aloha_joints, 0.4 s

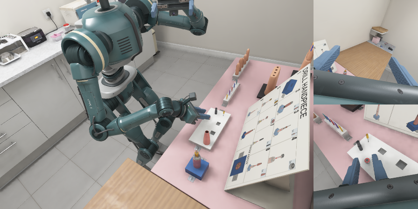R joints 10 23 -22 112 -138 58 -17, 491 -89 855, 57 58 -58, 71 -71 -1, 28. L joints 67 21 -38 130 -119 58 30, 371 -69 1273, 34 -94 -7, -94 -35 6, 110. Torso joints 393. Base. Camera 661 -654 1471, -44 60 -67, 87 46 -16
[1.170, 0.370, -0.665, 2.263, -2.080, 1.014, 0.523, 1.00, 0.169, 0.403, -0.378, 1.949, -2.405, 1.004, -0.304, 0.26, 0.393, 0.000, 0.000, 0.000]

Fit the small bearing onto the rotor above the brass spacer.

[1.170, 0.370, -0.665, 2.263, -2.080, 1.014, 0.523, 1.00, 0.187, 0.365, -0.411, 1.858, -2.420, 0.947, -0.340, 0.25, 0.393, 0.000, 0.000, 0.000]
